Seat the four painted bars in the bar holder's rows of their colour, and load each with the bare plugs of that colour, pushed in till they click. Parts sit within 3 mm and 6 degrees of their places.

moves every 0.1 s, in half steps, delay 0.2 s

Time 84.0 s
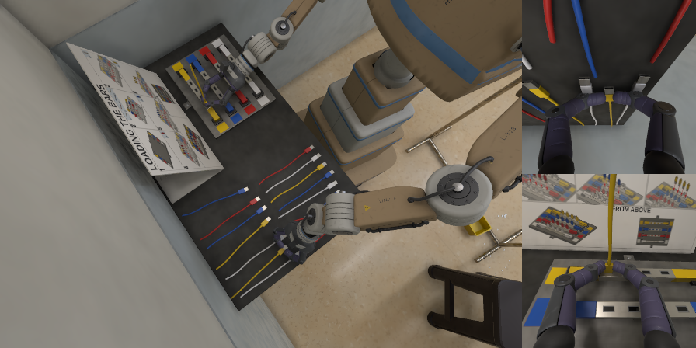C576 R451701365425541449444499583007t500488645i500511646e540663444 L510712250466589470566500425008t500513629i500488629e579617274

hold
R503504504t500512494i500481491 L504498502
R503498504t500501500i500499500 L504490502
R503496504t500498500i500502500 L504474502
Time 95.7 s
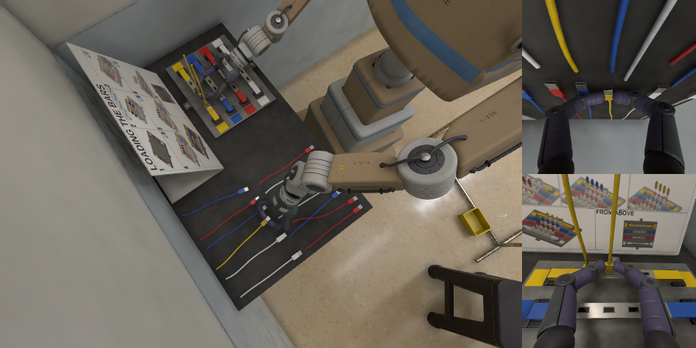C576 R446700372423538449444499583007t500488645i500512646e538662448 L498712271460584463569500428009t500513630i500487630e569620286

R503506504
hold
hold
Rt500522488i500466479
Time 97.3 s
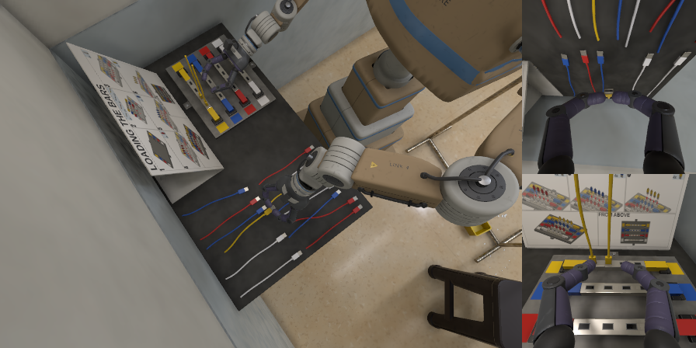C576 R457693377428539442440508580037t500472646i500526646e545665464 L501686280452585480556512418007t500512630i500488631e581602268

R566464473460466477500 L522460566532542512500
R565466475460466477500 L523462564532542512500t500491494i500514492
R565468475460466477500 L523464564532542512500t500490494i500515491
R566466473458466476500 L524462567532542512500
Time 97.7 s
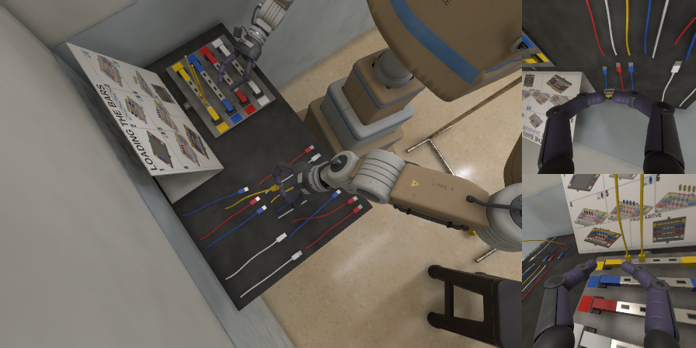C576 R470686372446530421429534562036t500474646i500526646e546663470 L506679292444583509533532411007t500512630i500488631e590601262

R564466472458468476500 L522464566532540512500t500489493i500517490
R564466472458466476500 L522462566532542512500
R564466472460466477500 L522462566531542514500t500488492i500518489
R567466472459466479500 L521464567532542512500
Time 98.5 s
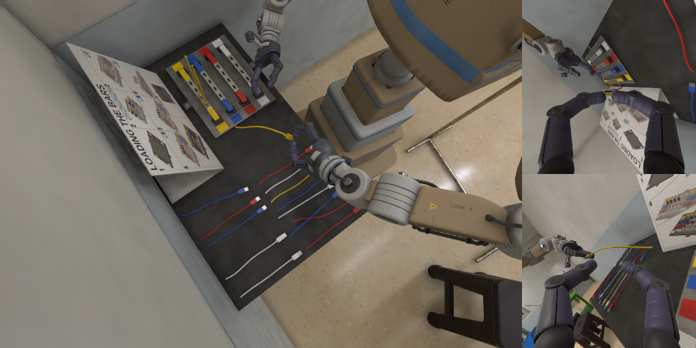C576 R498672360493487401434575495036t500474646i500526646e543663466 L515664321457556571476569432007t500512630i500488631e598606259

R552462457470476484500 L508484563519526507500
R539464451480484490500 L501496550512514504500t500491494i500514492e467510519
R525472457489490494500 L499502533t500494496i500509495e477506513
R513480471 L499502520
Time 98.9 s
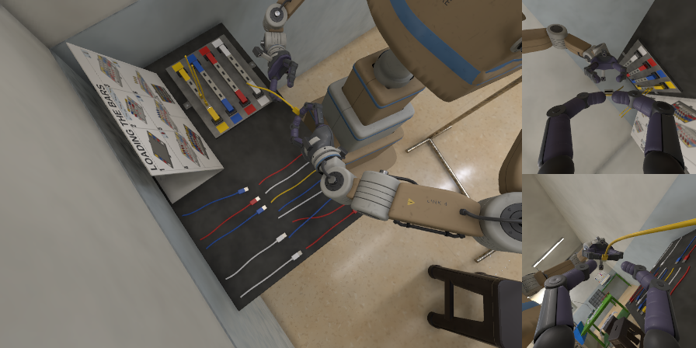C576 R511665352509461408451578462036t500474646i500526646e540663455 L518659335473538589456577454007t500512630i500488631e592610262

R505490487 L499500511
hold
hold
hold
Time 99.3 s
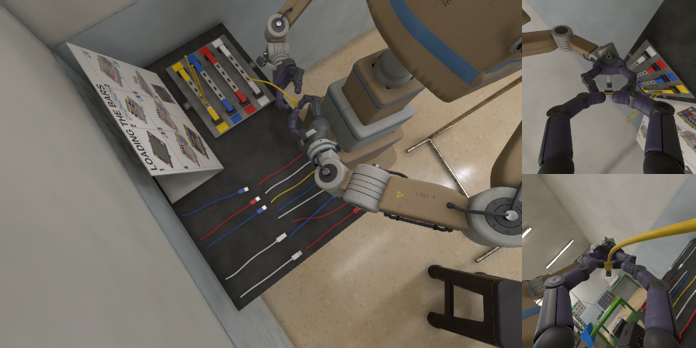C576 R514661345512457411455578456036t500474646i500526646e539663449 L517659340475535590455578457007t500512630i500488631e589611264

R502498501497506496500 L502498501504494505500
R504500502494512495500 L502500501511486510500
R504500500492514494500 L502500501513480514500
R504500500491512491500 L502500501511480513500i500510494
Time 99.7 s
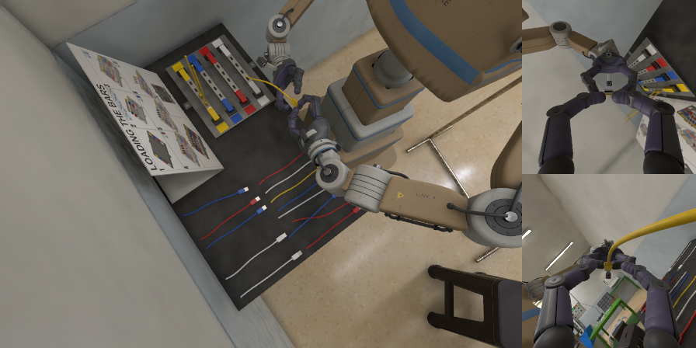C576 R514661345508455411455578457036t500474646i500526646e540664449 L517659340471533590454578457007t500512630i500488631e590612264

R502500501494508495500 L502498501507488508500
Li500509495
R501498503500502500500
hold
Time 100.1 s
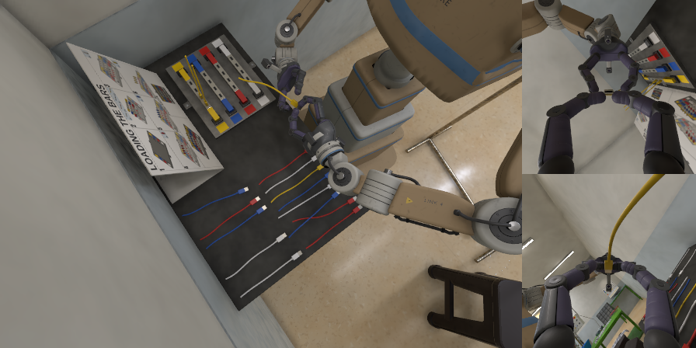C576 R514661345500451413455578456036t500474646i500526646e546666447 L517659339460524588453577457007t500512630i500488631e597618262

hold
hold
Rt500502500
R501494498498500499500t500505500i500496501 L501498503
R501490494t500505500
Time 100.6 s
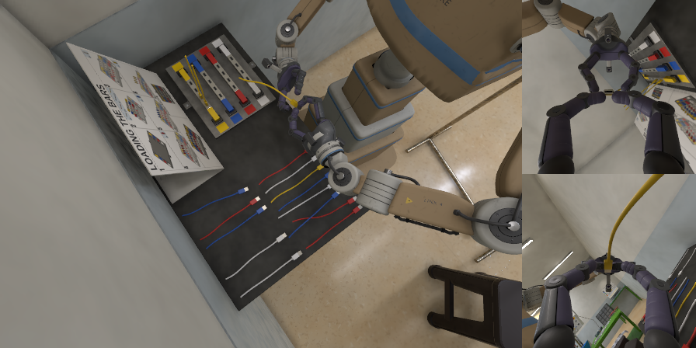C576 R514662345500451413454578457036t500474646i500526646e547666447 L517660339460524588453577457007t500512630i500488631e597618262

R502490492496500498500t500505500i500496500
R501492494t500505500i500494500
R502494496t500505500i500494500
R502496501499502502500t500505500
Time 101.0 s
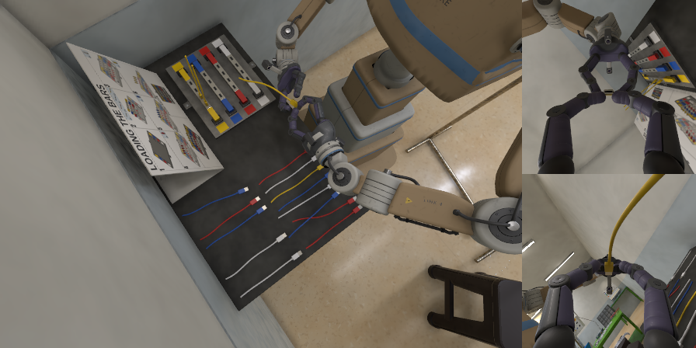C576 R514660343499450414455578455026t500479646i500523647e547666446 L517660339460524588453577457007t500512630i500488631e597618262

Rt500505500i500494500
R501498503500500500500t500505500i500494500
Rt500505500i500494500
Rt500500499i500494500
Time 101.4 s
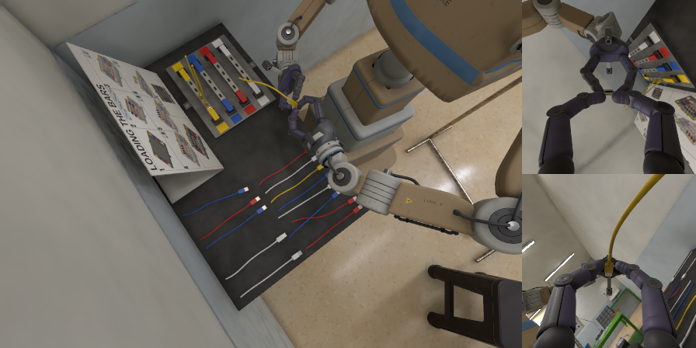C576 R514660343499449414455577455012t500486646i500515647e547666445 L517660339460524588453577457007t500512630i500488631e597618262

Rt500506498i500492497
Rt500516493i500478489
Rt500525487i500467479
Rt500527485i500464477
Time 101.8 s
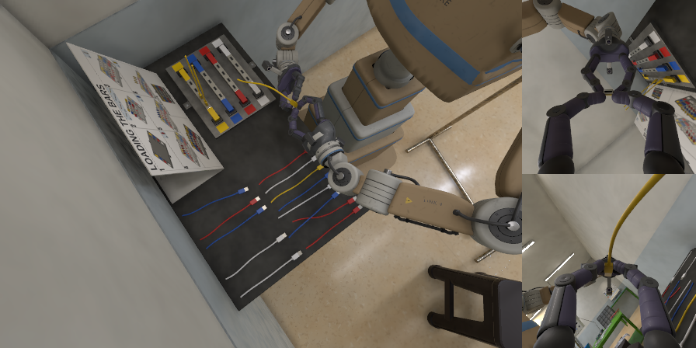C576 R514660343499450414455577455009t500486646i500513647e547666445 L517660339460524588453577457007t500512630i500488631e597618262

Rt500527485i500464477
Lt500496498i500507496
Lt500499499i500503498
Lt500501500i500499500
Lt500503500i500496500
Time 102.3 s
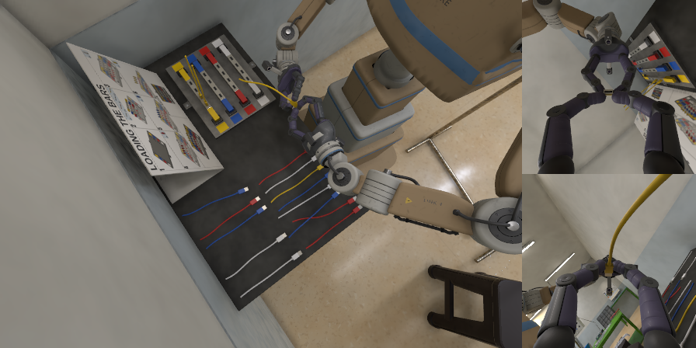C576 R514660343499449414455577455007t500488646i500512646e547666445 L517660339460524588453577457007t500512630i500488631e597618262

Lt500506500i500494500
Lt500505500
hold
hold
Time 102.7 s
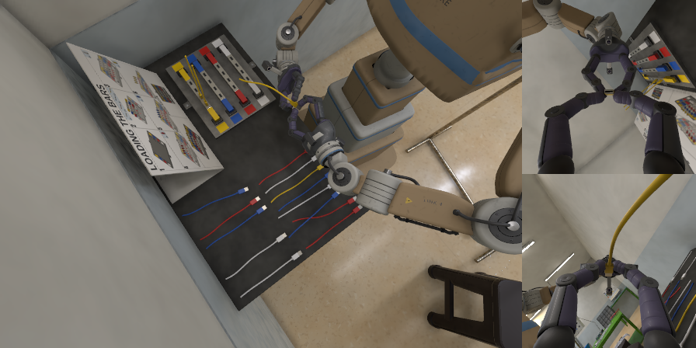C576 R514660343499449414455577455007t500488646i500512646e547666445 L517660339460524588453577457013t500515630i500485631e597618262

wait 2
L502498501
R503498508 L505496496
R502502513 L508494489
R500508522502502501500 L516490477494506499500
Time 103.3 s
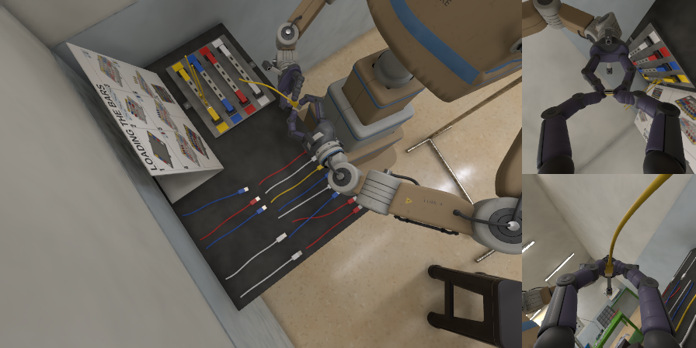C576 R514660343499449414455577455007t500488646i500512646e547666445 L517660339460524588453577457019t500518630i500482631e597618262

R493514530504504502500 L523488469483512498500
R480516539512508506500 L526490475470522498500
R464516542523514512500 L526496489459530497500
R454514541528518515500e504498554 L525498495454534497500
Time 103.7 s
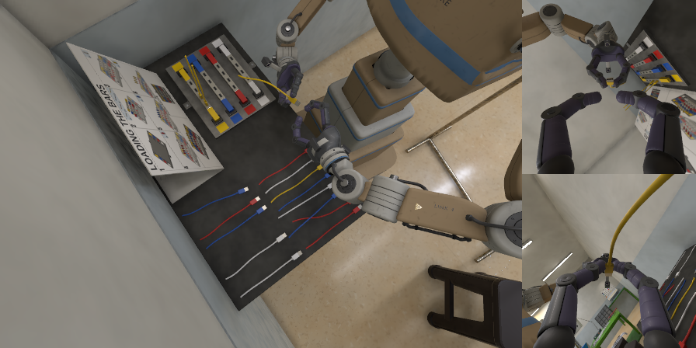C576 R512664349497454411452578461007t500488646i500512646e548666451 L521659333467535588450573453019t500518630i500482631e598611259

R449514537531520514500 L527498496452536497500
R451512533533520515500 L528498494450536497500
R451512533533520515500 L528500494451534495500
R451512533533522515500 L528500494451534495500
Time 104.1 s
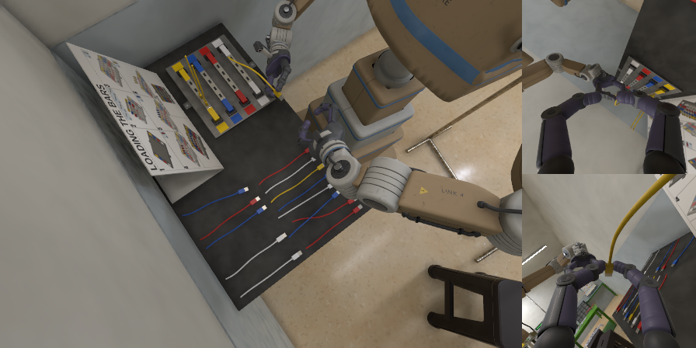C576 R503667355490471405441579482006t500489646i500512646e548666459 L526659331485559580441559445019t500518630i500482631e592599261

R449512532532522517500 L529502497448532496500
R452512531533520515500 L532508494446524495500
R452510531533520515500 L534514491446512495500
R450512531533520515500 L534522486450492497500e476458537
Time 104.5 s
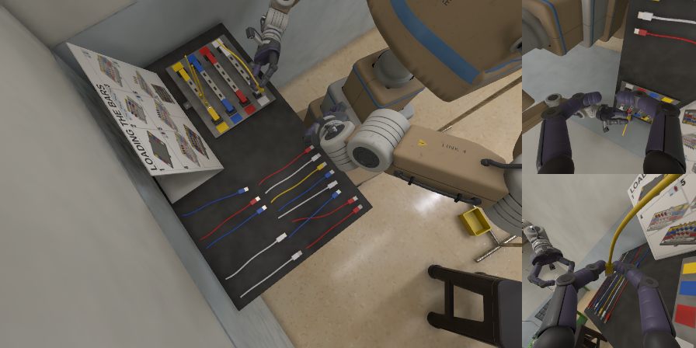C576 R490671362476494403431571513006t500489646i500512646e549665468 L533661329504586552429539442019t500518630i500482631e580581271

R451512529530520516500 L529530483459472501500
R451512529532520517500 L524532483470456502500
R454512528533522515500 L519530485481448506500
R454512528533522515500 L515530485486446509500
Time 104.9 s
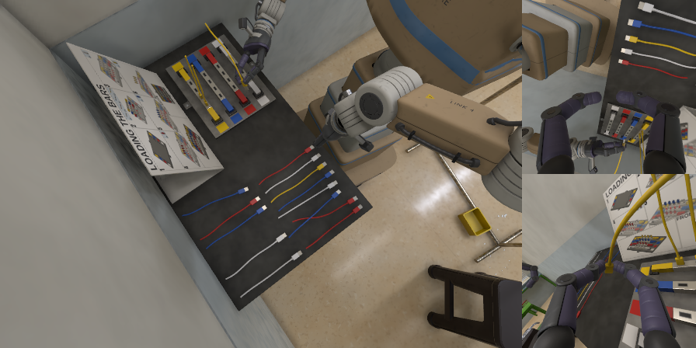C576 R479675369462513409428557538006t500489646i500512646e547664471 L539668325499597524441519421019t500518630i500482631e577576275

R454512528533520515500 L512530486491446509500
R451512529533520515500 L511530488493444510500
R451514529533522515500 L511530488493444510500e491516504
R451514529533522515500 L512530490490444511500
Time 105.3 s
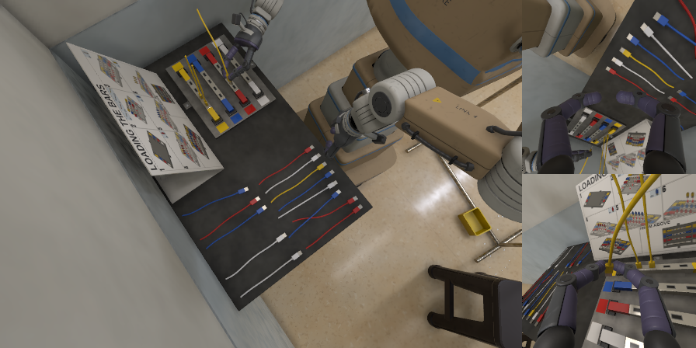C576 R469678374449527419429540558006t500489646i500512646e546663472 L540674322487598515471511405019t500518630i500482631e578580273

R452514527533520515500e484498483 L510528489490444511500
R450518526533520515500e482498477 L510530489493442510500
R448520522530520516500e482500470 L510530489493444510500
R450528510525516513500 L511532488490444511500
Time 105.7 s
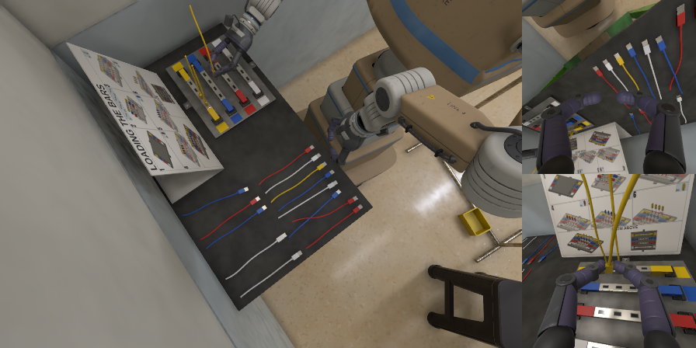C576 R458682381434538435436517575006t500489646i500512646e543663469 L542681319477597501511504401019t500518630i500482631e575583275

R456532498516512508500 L510536489490446511500
R463532490509508505500 L507554490493450510500
R470530484505504503500 L506570492495460506500
R475528483 L505574494495476504500
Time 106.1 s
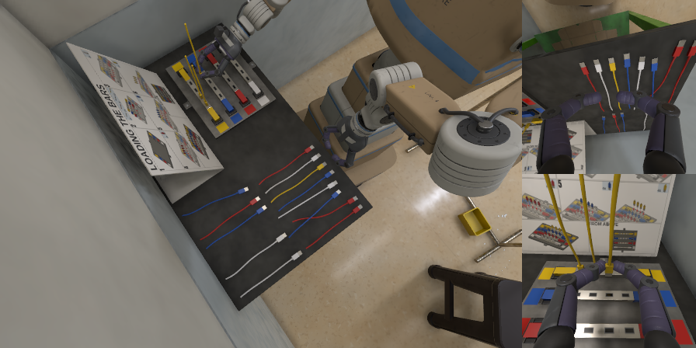C576 R447690382425542449443500582006t500489646i500512646e539663461 L543690316473595484552500414019t500518630i500482631e565592285

R482522486 L504560497
R489514490 L504542500499498502500e499534506
R495508493 L504526500e500520504
L502512501e500508500
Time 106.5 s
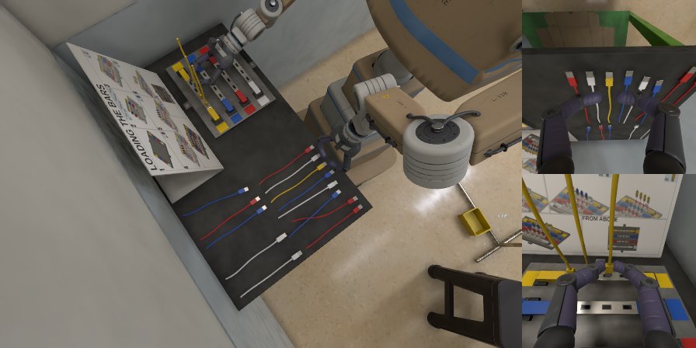C576 R442696379424542450444498583006t500489646i500512646e536662455 L544704315473594479561499421019t500518630i500482631e563603289

hold
hold
hold
hold
hold
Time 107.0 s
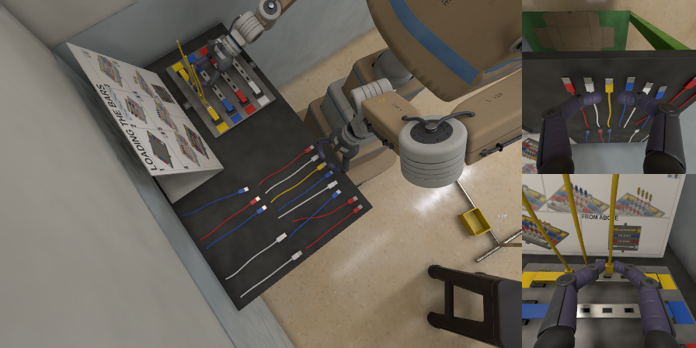C576 R442696379424542450444498583006t500489646i500512646e536662454 L544706315473594479561500421019t500518630i500482631e563604290

hold
R503496499
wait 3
R503498499497500501500 L503502499
R504500497496502500500 L501506498500502500500e509516487
R503502499 L499514497502504501500e516526481
R503504499 L497520496502506501500e516526481
R502504501 L497520496e511520488
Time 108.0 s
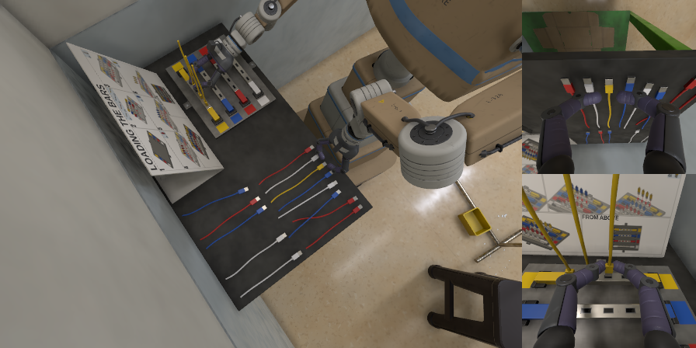C576 R442696378424541449444500583006t500489646i500512646e536662454 L543706315473594479560500420019t500518630i500482631e564605289

R502504501 L499518497500502500500
R502504501 L503512499
R502506501 L503506499
hold
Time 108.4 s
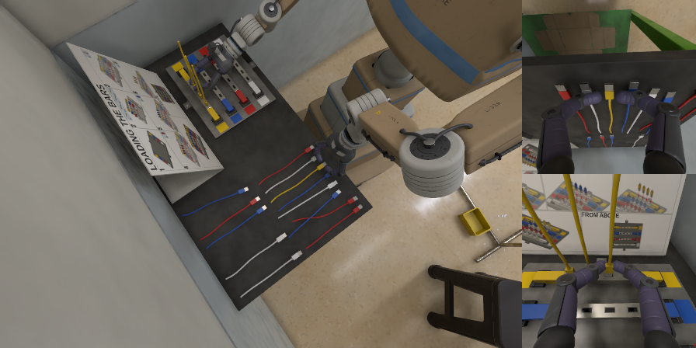C576 R442698378424541450445500583006t500489646i500512646e536662453 L543712314472594480558500419019t500518630i500482631e566611287

hold
hold
Li500501500
R503500499 Lt500494500i500505500
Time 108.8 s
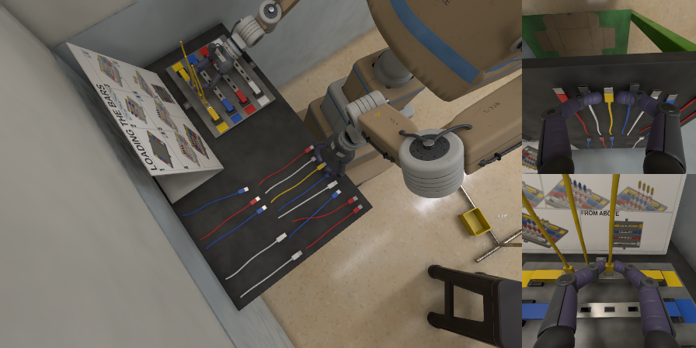C576 R442699378424541449445500583006t500489646i500512646e536662453 L543712314472594480558500419018t500518630i500483631e566611286

R503504499 L502502501
R502508501 L502504501i500505500
R504512502 Lt500497500i500505500
R504512500 Lt500501500i500502499
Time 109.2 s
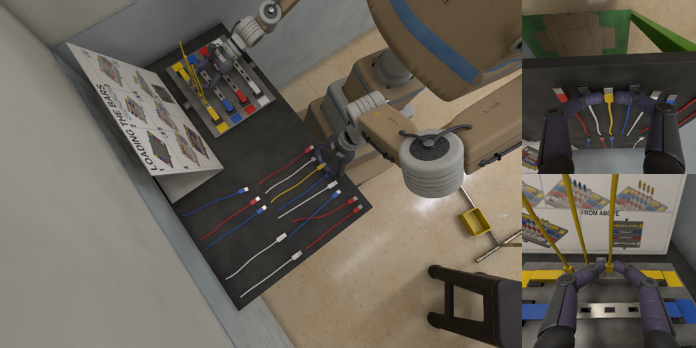C576 R441699378424541449445500583006t500489646i500512646e536662452 L543712314472594480558500419011t500513629i500486630e566611286

R504514500 Lt500499499i500504498
R504514500 Lt500498499i500505498
R504512502
hold
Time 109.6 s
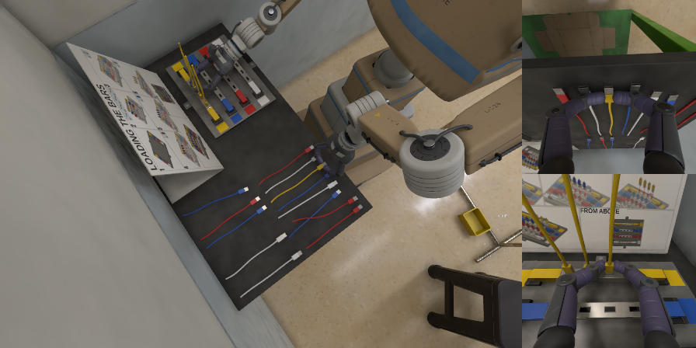C576 R442701378424540449445500583006t500489646i500512646e536662452 L543712314472594481558500419008t500513629i500488630e567611286

hold
hold
R504500500t500514494i500480490 L502494501
R504496502t500501500i500499500 L504484502
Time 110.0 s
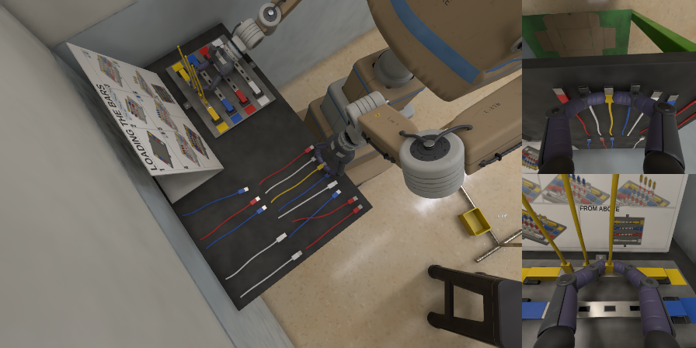C576 R441701378424540449445500583006t500489646i500512646e536662452 L543712314472594481558501418008t500513629i500488630e567611286

R504494502t500498500i500502500 L504466502t500497499i500505498
R503492504t500496500i500503500 L504448502t500496498i500506497
R508486511t500490499i500509499 L504432502i500507497
R516480517t500485499i500513499 L503422504502502501500t500495497i500508496
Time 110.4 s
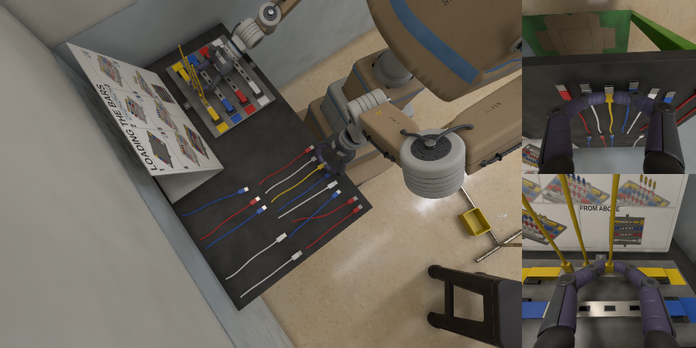C576 R442701378424541450445500583010t500487646i500514647e536662452 L543709314472594481558500419008t500513630i500488630e566609286

R531472527t500487500i500510500 L496416507508510502500t500494497i500509496
R549464528496496498500t500494500e526506554 L490420511514520503500t500493496i500510495e534438452
R564460511482486491500t500500501e522502561 L485438515521526507500e553458437
R574458489470476484500e518498557 L480454517526530507500t500492495i500512493
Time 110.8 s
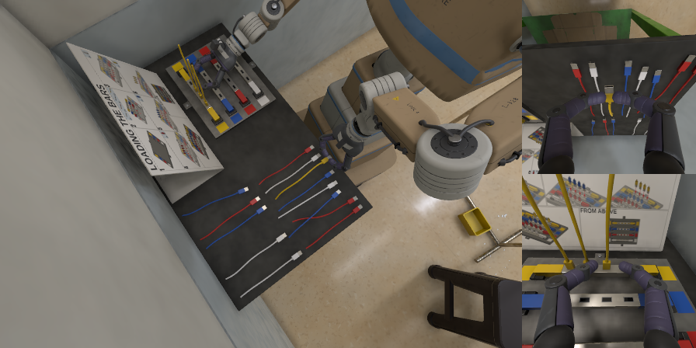C576 R445698382424541450445500583034t500473645i500524646e539663457 L542694315470594484555503417008t500513630i500488631e567598283

R572462474463470481500e509494543 L476462517529532509500
R571464467459468479500e501492532 L474462516531534509500t500491495i500514492
R572464465457466478500e498492526 L471460517533536510500
R572466465458466476500e495494518 L471460517532538512500t500490494i500515491
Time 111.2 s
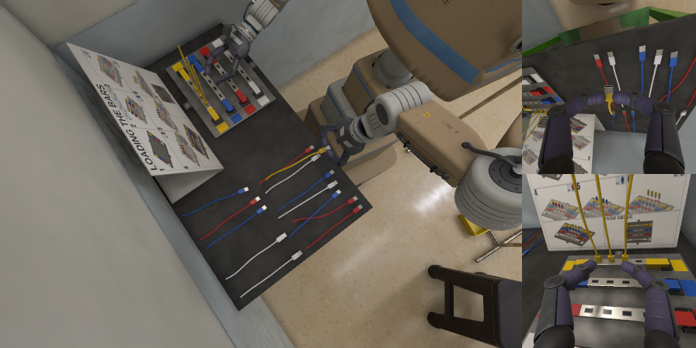C576 R459690381436537433435519573036t500473646i500526647e544663469 L538683319465594507537520409007t500512630i500488631e579592270

R572466465458466476500 L470460518532538512500
R572466465458468476500 L472462519533538510500i500517489
R572466465457466478500 L472462519533538510500t500489493
R570468464457466478500 L472462519533538510500
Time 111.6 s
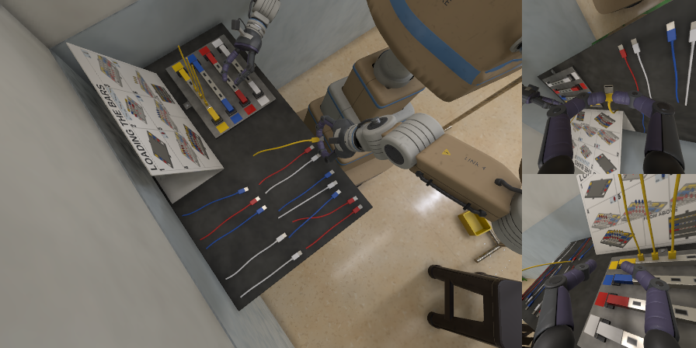C576 R476682372461521410426552544036t500473646i500526647e544662473 L531674324465585540507545411007t500512630i500488631e593594260

R570468464457466478500 L472464519533536510500t500488492i500518488
R571468463458468476500 L472464519531536509500t500491494i500514491
R573466464460468477500 L472464519529534509500t500493495i500512493
R570466464459468479500 L474466520528532510500t500494496i500510494
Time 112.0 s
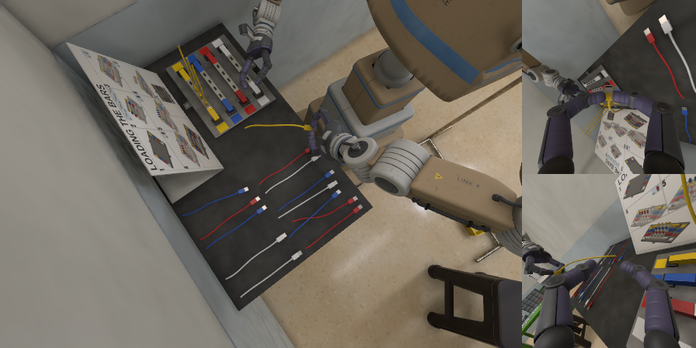C576 R491675364485496401431572508036t500473646i500526647e544663468 L525666328474570566481564425007t500512630i500488631e592597261

R571466463459468479500 L475468523528532510500i500509495
R566466460463470481500 L476472524528530508500
R557464451470476484500 L483486532520524506500
R539466446480484490500 L490498537512514504500
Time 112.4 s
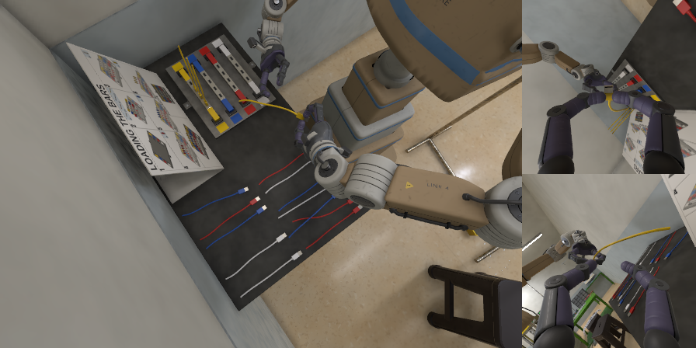C576 R504669357502472404443579476036t500473646i500526647e542664461 L520660332486556582462574444007t500512630i500488631e585599265

R525472457489490494500 L497504532
R513480471 L501504521
R505490487
L503500504
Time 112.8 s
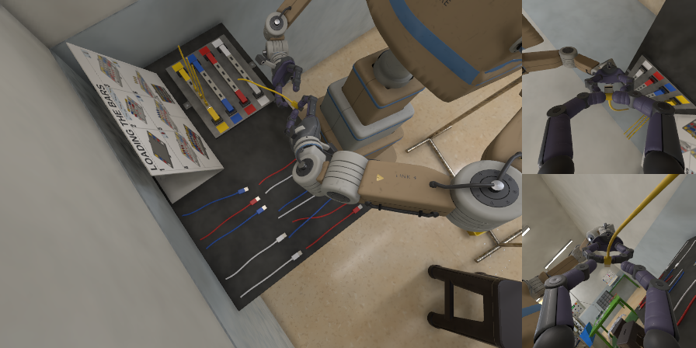C576 R514661346511456411455578456036t500473646i500526647e540663448 L517659339495547588454578457007t500512630i500488631e578602271

hold
hold
hold
hold
